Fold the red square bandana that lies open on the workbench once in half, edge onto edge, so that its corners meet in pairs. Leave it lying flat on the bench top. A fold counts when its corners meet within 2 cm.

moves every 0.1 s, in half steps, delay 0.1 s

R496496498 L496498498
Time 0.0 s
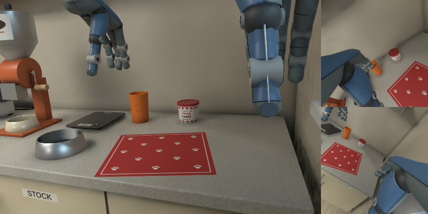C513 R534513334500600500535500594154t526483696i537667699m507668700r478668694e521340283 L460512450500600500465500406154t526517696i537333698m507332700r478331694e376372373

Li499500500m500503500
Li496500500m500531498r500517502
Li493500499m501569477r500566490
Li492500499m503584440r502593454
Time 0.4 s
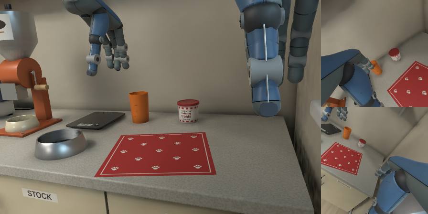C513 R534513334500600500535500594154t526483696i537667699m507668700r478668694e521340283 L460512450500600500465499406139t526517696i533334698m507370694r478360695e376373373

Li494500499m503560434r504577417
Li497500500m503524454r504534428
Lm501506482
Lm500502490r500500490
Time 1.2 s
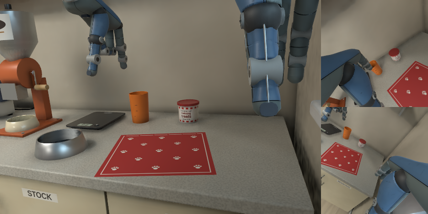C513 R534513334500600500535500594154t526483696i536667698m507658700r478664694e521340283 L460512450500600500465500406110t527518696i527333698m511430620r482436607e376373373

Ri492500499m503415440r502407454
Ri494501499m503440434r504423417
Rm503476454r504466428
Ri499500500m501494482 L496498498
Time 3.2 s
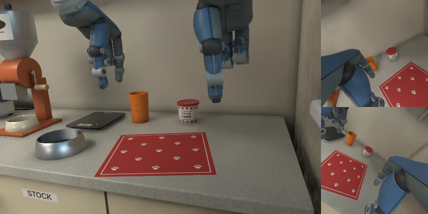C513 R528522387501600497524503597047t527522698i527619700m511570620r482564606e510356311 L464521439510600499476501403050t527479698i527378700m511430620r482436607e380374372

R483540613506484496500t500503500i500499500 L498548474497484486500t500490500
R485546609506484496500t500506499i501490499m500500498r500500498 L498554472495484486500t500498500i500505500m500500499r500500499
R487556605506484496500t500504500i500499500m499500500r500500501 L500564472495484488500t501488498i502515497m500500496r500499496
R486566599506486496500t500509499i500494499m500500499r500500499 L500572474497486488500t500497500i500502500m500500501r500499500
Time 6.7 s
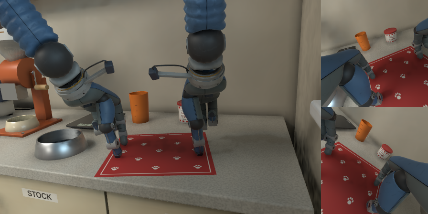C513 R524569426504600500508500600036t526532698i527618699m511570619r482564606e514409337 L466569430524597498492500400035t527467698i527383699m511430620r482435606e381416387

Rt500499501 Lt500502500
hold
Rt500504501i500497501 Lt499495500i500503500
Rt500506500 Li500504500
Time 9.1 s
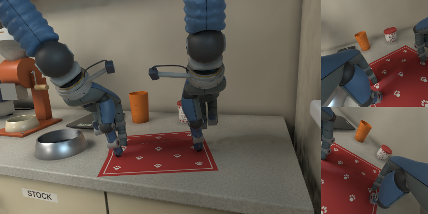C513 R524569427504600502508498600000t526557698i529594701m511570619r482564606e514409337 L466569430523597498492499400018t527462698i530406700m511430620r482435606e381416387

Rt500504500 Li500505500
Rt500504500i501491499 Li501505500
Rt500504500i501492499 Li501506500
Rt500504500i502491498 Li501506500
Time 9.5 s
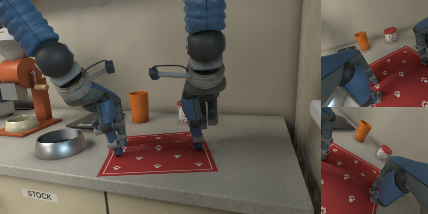C513 R524569427504600501508498600000t527561698i530588701m511570619r482564606e514409337 L466569430523597498492499400015t527462698i530412701m511430620r482435606e381416387

Rt500504500i501493498 Li500506499
Rt500504500 Lt499496500i500503499
Rt500504500 Lt500492499i501505498m500500498r500500499
Rt500505500 Lt500488498i501507497m500501495r500500495
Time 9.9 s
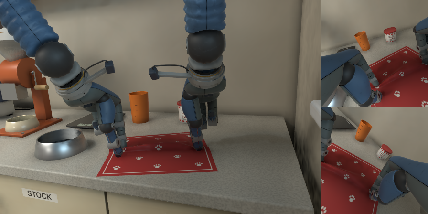C513 R524569426504600501508499600000t527564698i530586701m511570619r482564606e514409337 L466569430523597497492499400011t527461698i531419699m511430619r482435606e381416387

Rt500506500 Lt500486498i501509497m500501495
Rt500505498i501493498m500500499r500500499 Lm500500495r500500495
Rt501509497i502488497m500500495r500500496 Lm500500495r500500495
Rt501512495i503484495m500499495r500500495 Lt499494499i500503499m500500495
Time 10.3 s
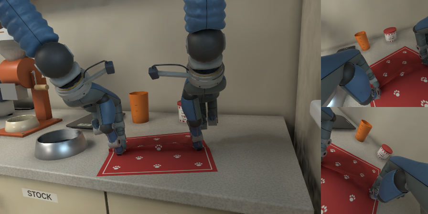C513 R524569426504600500508499600000t526565699i530586701m511570618r482564605e514409337 L466569430523597498492499400000t528451697i532426697m511430612r482435599e382417387

Rm500499495r500500495 Lm500500495r500499496
Rm500500495r500500495 Lt500494499i501504499m500500495r500499496
Rm500500495r500500495 Lt500493499m500500495r500499496
Rm500500495r500501496 Lm500500495r500499496
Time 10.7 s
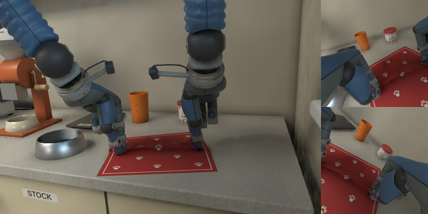C513 R524569426504600500508500600000t526564698i531583700m511570611r482565598e514409337 L466569430523597498492500400000t528450697i533427697m511430606r482434594e382416387

Rm500500495r500501496 L496504500t500491499m500499496r500498497
Rm500500495r500501496 Lt500491498m500498497
Rm500500495r500501496 Lr499498498
Rm500501496r500501497 Lt500491498
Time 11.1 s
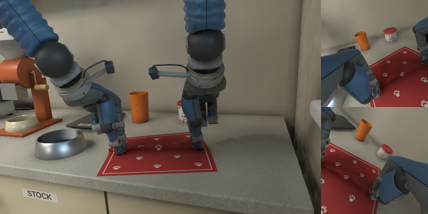C513 R524569426504600500508500600000t526564698i531583700m511569604r482566593e514409337 L466569430524597498492500400000t528450697i533427697m511428601r482432591e381416387

Rm500502498r500502498
Rm500502498
Rr499502499
R497498492 L496502500
R497488492 L496500500
R498482496t501508497i501493497m500499504r500499503 L496498500
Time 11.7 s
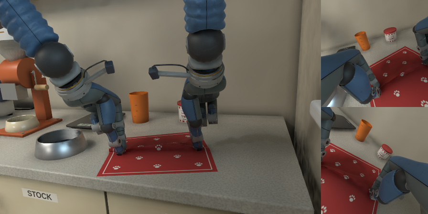C513 R524569426504600500508500600000t526564698i531583700m511572601r481569590e514408337 L466569430524597498492500400000t528449697i533427697m511428601r481431590e381416387

R498476504t500506498i500498499m500498511r501497510 L496494498
R498482508t500494499i499506499m500499511r501498510 L496492498
R497488510t500485500i497520501m500500510r500499509 L498490498
R497494510t501481500i497524500m500500509r500498508 L498488498t500495499i500501500
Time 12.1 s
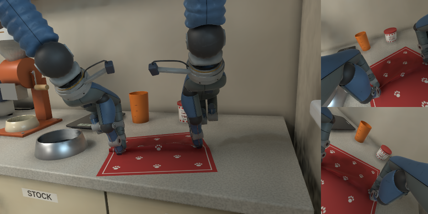C513 R524566427504600500508500600000t526560698i531585700m511570612r482566600e513406336 L466568430524597498492500400000t527449697i533426697m511428601r481431590e381416387

R498496508t500473500i497524500m500500504 L498488498t499498500i499498501r500500501
Rt500472500i498524500m500500503r500499503 L498488496m500500502r500501502
Rt499472500i498530500 L496490498m500500503r500501503
Rt500473500i499531500m500500502 L498490498t500498499
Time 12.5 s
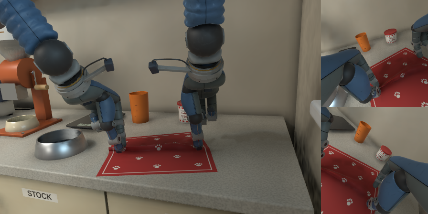C513 R524566429504600500508500600041t527527698i527618700m511570618r482564607e513407337 L466567430524597499492500400000t526447698i532424698m511428602r481432591e381414387

Rt500476500i499529499 L496490500
Rt500476500i500521500 Lt500498499i500502499
Rt501486500i501518498 Lt500498501i499496501m500502514r501503512
Rt500489499 Lt500496501i499492502m500502516r501503514
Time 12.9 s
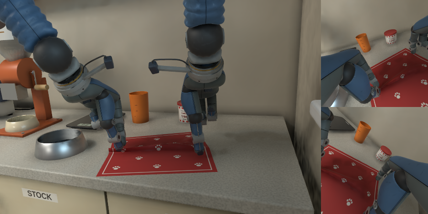C513 R524566429504600500508500600093t526494699i526655700m511570620r482564607e513407337 L466566430524597499492500400000t526447697i532424698m511429605r481432593e381413387

Ri500505499 L498498498t500495501
Lt500494500
Lt500494500
R498496498 Lt500494500i500503500
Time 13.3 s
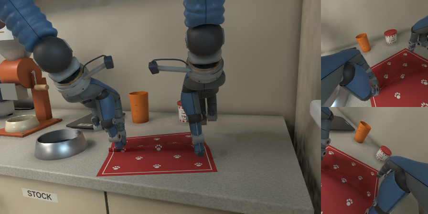C513 R524566429504600500508500600103t526487698i526663699m511570620r482564607e513407337 L466566430524597499492500400000t527441698i531416700m511430620r482435606e381413387

Lt500495500
Lt500494499
Lt500493499
Lt500493499
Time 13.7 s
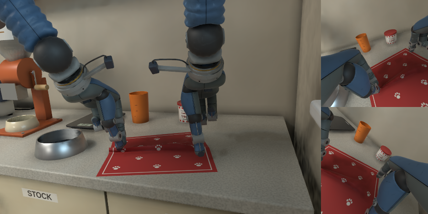C513 R524566429504600500508500600103t526487698i526662699m511570620r482564607e513407336 L466566430524597499492500400000t526438699i530416701m511430620r482435606e381413387

Lt500493499
Lt501495498i501505498m500500499
Lt501491497i502510497m500500496r500500496
Lt501487496i502514496m500501495r500500495
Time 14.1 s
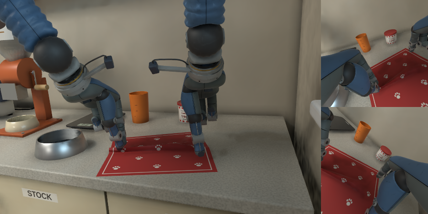C513 R524566429504600500508500600103t526487698i526662699m511570620r482564607e513407336 L466566430524597499492500400000t526436699i530415701m511430619r482435606e381413387

Li502514496m500501495r500500495
Lt501487496m500500495r500500495
Lt501485496m500500495r500500495
Lm500500495r500499496
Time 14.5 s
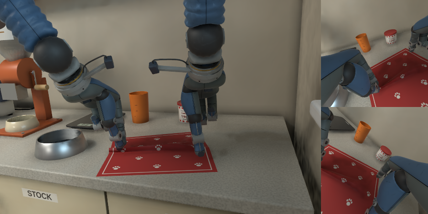C513 R524566429504600500508500600103t526487698i526662699m511570620r482564607e513407336 L466566430524597499492500400000t526437699i531417700m511431612r482435599e381413387

Li502513496m500500495r500499496
Lm500500495r500499496
Lm500500495r500499496
Lt502485495i503514495m500499496r500499496
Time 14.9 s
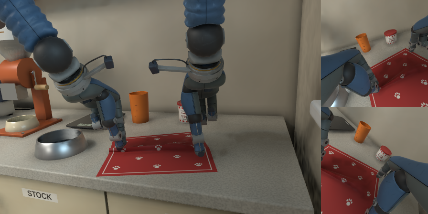C513 R524566429504600500508500600103t526487698i526662699m511570620r482564607e513407336 L466566430524597499492500400000t526436699i531417700m511431606r482434594e381413387

Lr499498497
Li502513496m500498498
Lt501483495m500498498
hold
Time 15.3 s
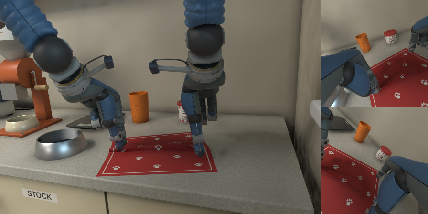C513 R524566429504600500508500600103t526487698i526662699m511570620r482564607e513407336 L466566430524597499492500400000t526438699i532419700m511429602r481432590e381413387

hold
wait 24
L497498488i502512496
L495498478t500502501i499494502m500501504r501501503
L495496478t499541504i496462505m500501509r501503509
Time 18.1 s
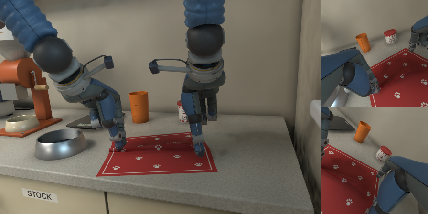C513 R524566429504600500508500600103t526487698i526662699m511570620r482564607e513407336 L466566429524597499492500400000t526438699i531417700m511428602r481432591e381413387

Lt498565501i496429501m500502516r500501511
Lt502559498m500501514r500501509
Lt501539494i499461494m500502506r500501508
Li500484496m500500503r500502505
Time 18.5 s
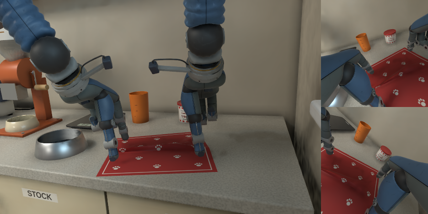C513 R524566429504600500508500600103t526487698i526662699m511570620r482564607e513407336 L465566428524597499492501400090t526504700i527347702m511431618r482434604e381413387

L498498498t500509498
hold
hold
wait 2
R498508498 L496506498
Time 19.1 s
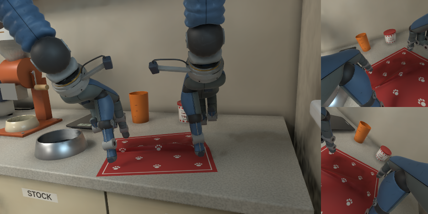C513 R524566429504600500508500600103t526487698i526662699m511570620r482564607e513407336 L466566428524597499492500400102t526513698i527340700m511430619r481436606e381413387

R498516498 L496514498
R496522498 L496518498
R496516498t500506501i500496501 L498514498
R498508500t500513501i500489501 L498508498
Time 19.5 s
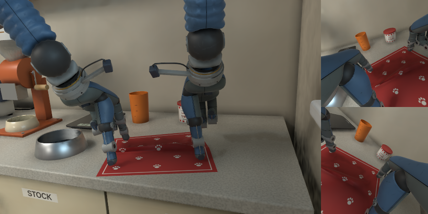C513 R524569428504600499508500600103t526487698i526662699m511570620r482564607e514410337 L466569428524597498492500400102t526513698i527340700m511430619r481436606e381416387

R498502498t500513500i500487500 L496506496t500494500i500502500
Rt500507500i500492500 L496504498i500503500
Rt500503501i500496501m500500498r500500499 Lt500494500
R496500496t501509501i501490501m500499495r500500495 L498500498t500495500
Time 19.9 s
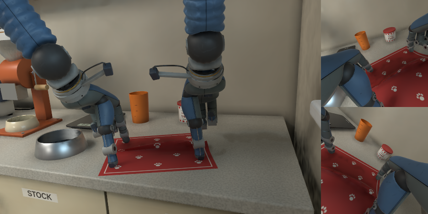C513 R524569429504600500508500600086t526498698i526651700m511570620r482564607e514410337 L465569428524597499492501400094t527508698i527347701m511430619r481436606e382417387

R496496496t501513501i501487501m500499495 L498496496498500500500
R498490494m500499495r500500495 L498490496
R498484496t500509500i500492500m500500495r500500495 L496482498t500497501i500493498
R498482496t500500499i500500499m500500495 L496480498t500493501i500497499m500500497r500500497
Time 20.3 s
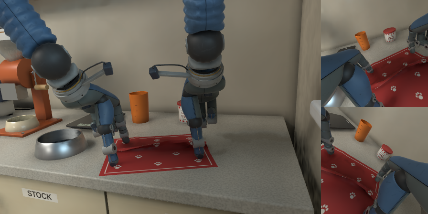C513 R524569429504600500508500600068t527510699i527639701m511569613r482564601e513409337 L466569428524597498492500400088t527504698i527349702m511430619r481436606e381415387

R496482498t500491499i500510499m500501507r500500507 Lt500496500i500492498m500499500r500500501
L498492496i499501498m500500501r500500501
Lt500499499
Li500504498
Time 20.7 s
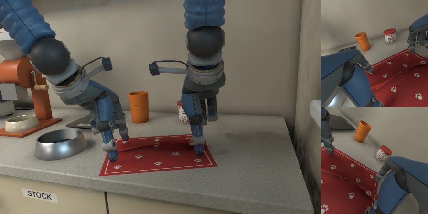C513 R524567428504600500508500600080t526503698i527647700m511570619r482564606e513407337 L465567427524597498492500400084t527499698i527349701m511430619r481436606e381414387

Lt500496500i500497499
Rt500506500i500494500 Lt499500500i500501499
R494496500t500512500i500488500 Li500502500
R492498502t500511500i500488500
